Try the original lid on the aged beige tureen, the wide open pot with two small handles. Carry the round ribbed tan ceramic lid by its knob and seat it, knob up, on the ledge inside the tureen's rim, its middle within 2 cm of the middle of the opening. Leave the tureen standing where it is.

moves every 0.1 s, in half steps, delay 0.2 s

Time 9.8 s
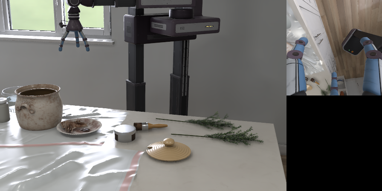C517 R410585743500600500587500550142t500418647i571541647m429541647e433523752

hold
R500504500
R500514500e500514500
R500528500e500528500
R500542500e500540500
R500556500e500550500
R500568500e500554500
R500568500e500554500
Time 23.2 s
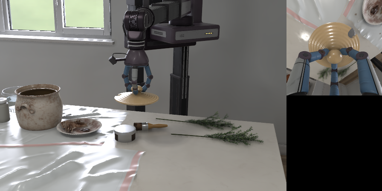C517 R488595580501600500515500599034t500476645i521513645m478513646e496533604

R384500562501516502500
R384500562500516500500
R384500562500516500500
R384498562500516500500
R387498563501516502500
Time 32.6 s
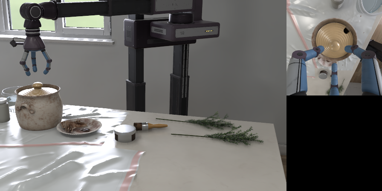C517 R387589634500600500560500580062t500461647i534520646m467520646e405526652

hold
hold
hold
hold
hold
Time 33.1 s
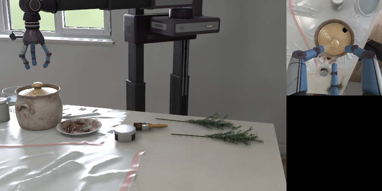C517 R387584634500600500560500580062t500461647i534520646m467520646e405523652

hold
hold
hold
hold
hold
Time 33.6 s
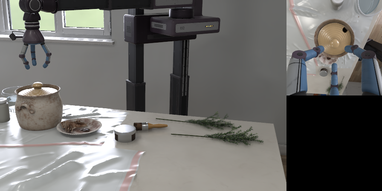C517 R387584634500600500560500580062t500461647i534520646m467520646e405523652

hold
hold
hold
hold
hold
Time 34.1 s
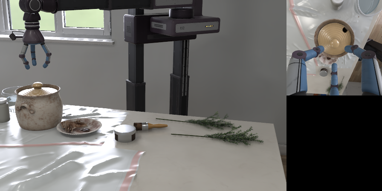C517 R387584634500600500560500580062t500461647i534520646m467520646e405523652

done
